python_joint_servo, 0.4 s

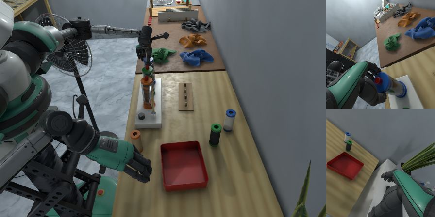R joints 73 80 -56 134 -112 80 -127, 420 -252 305, 0 0 -100, 100 0 0, 96, tips 15 -12 123, 21 106 124, 4 106 125, -13 107 122, -28 104 102. L joints 61 73 -60 95 49 -109 117, 432 517 186, -1 0 -100, 23 -97 0, 49, tips 8 -15 124, 21 -80 125, 4 -78 125, -12 -72 122, -28 -74 110. Torso joints 313. Base. Camera 543 -583 806, -3 75 -66, 100 0 -4
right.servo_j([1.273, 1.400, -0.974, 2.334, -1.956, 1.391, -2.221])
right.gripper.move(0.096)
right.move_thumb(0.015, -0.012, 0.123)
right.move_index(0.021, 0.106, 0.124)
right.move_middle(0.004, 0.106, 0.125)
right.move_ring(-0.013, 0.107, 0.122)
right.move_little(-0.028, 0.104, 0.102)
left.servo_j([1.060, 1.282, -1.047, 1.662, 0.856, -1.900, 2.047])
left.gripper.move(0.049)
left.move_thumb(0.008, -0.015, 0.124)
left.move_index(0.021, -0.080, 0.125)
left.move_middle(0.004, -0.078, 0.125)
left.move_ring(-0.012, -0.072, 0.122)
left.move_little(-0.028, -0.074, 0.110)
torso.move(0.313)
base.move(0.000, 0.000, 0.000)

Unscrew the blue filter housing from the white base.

right.servo_j([1.273, 1.394, -0.975, 2.331, -1.959, 1.395, -2.221])
left.servo_j([1.193, 1.184, -1.164, 1.497, 0.922, -2.014, 2.247])
left.move_thumb(0.008, -0.013, 0.124)
left.move_little(-0.027, -0.074, 0.110)
